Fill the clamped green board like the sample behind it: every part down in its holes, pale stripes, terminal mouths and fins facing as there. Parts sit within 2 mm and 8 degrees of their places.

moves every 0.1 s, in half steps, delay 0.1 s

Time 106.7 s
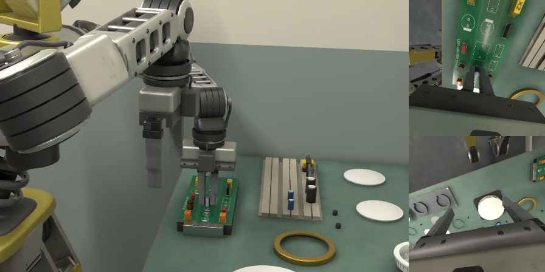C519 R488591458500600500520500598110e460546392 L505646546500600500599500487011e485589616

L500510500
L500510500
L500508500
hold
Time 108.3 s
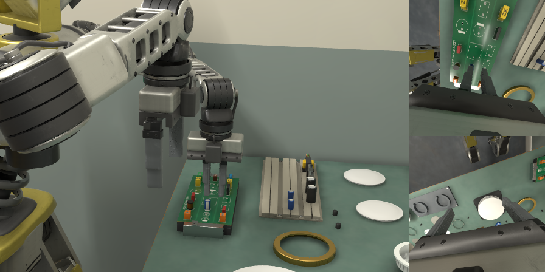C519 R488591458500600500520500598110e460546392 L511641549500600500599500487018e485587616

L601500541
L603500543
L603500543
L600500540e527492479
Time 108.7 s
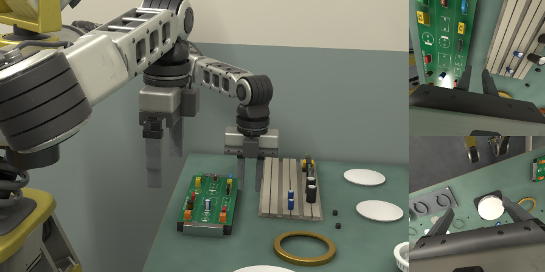C519 R488591458500600500520500598110e460546392 L533641558500600500599500487024e489586614

L587506535e527496476
L570512529
L545516518
L521516507
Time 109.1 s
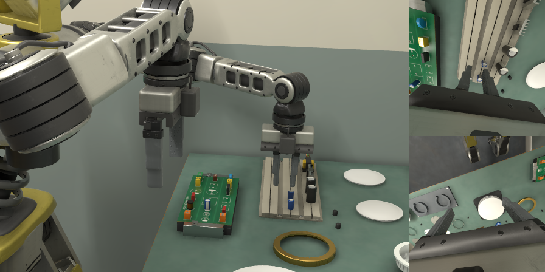C519 R488591458500600500520500598110e460546392 L550643565500600500599500487024e494586609

L506510503
L501504501
hold
hold
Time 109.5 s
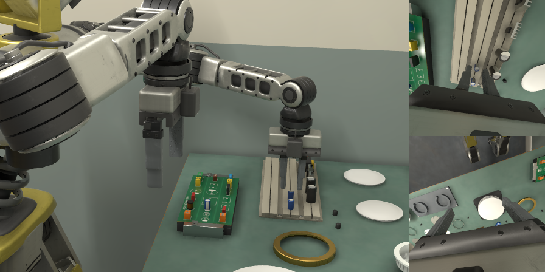C519 R488591458500600500520500598110e460546392 L552645566500600500599500487024e494587609

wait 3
L500504497
L500510497
L500520497
L500528500
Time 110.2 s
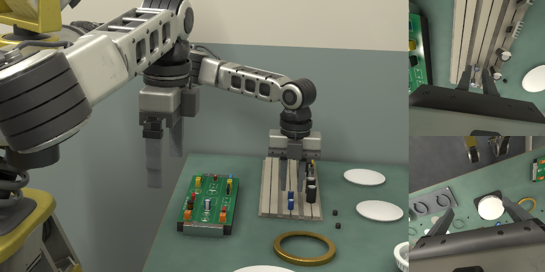C519 R488591458500600500520500598110e460546392 L552647565500600500599500487024e494588608

L500524500
L500514500
hold
hold
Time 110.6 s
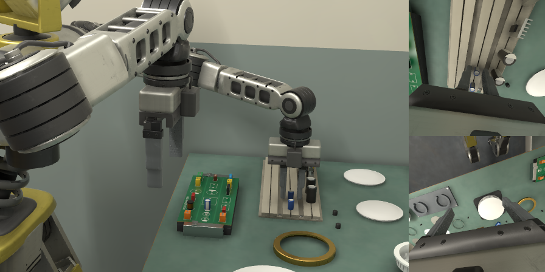C519 R488591458500600500520500598110e460546392 L552651565500600500599500487024e494589608

L500500500500500500475
hold
hold
hold
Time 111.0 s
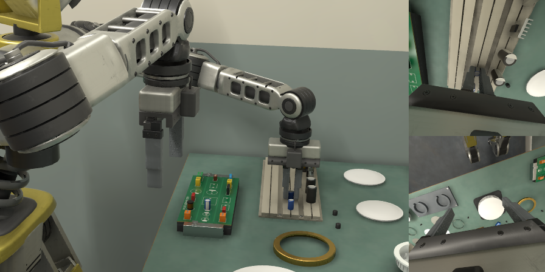C519 R488591458500600500520500598110e460546392 L552651565500600500599500487011e494589608

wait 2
L500490500
L496476499
L486456494
L472444485
L450454471
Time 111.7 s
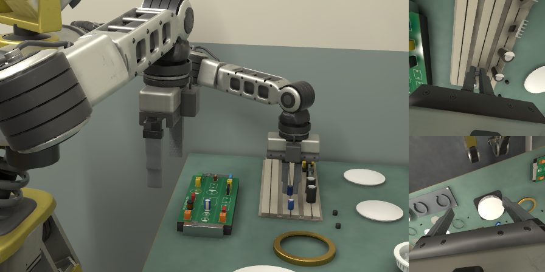C519 R488591458500600500520500598110e460546392 L550644564501600500599499487011e493586610

L427476462
L413492456
L406498452
L403500449
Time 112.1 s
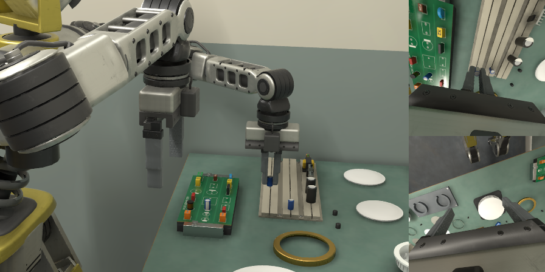C519 R488591458500600500520500598110e460546392 L534639556501600500599499487011e489586614

L403502449
L408502450e504506493
L413502453
L431502463
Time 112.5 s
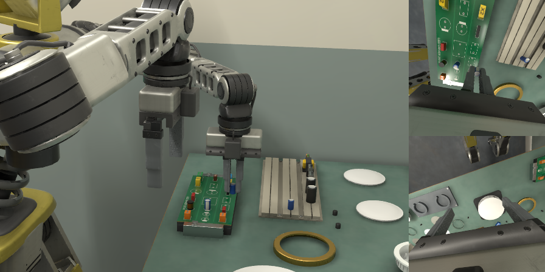C519 R488591458500600500520500598110e460546392 L513639545501600500599499487011e489588613

L451508475
L473520487
L490532496
L499530499
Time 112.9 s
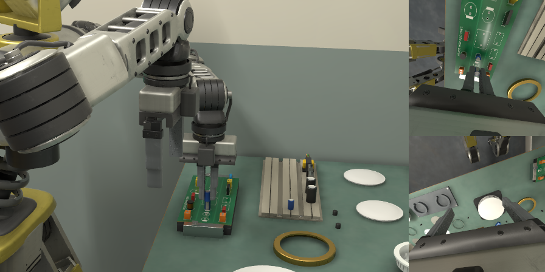C519 R488591458500600500520500598110e460546392 L504642541500600500599500487011e490591611

L501518499
L500508500
hold
hold
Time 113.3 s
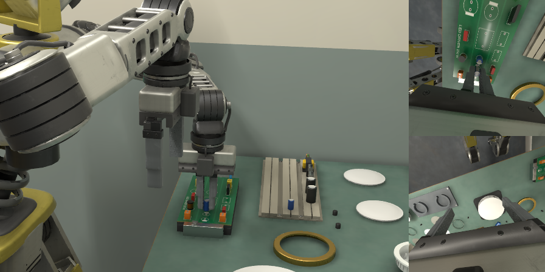C519 R488591458500600500520500598110e460546392 L504646541500600500599500487011e489592611

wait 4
L501502499
L501506499
L500510500
L500510500
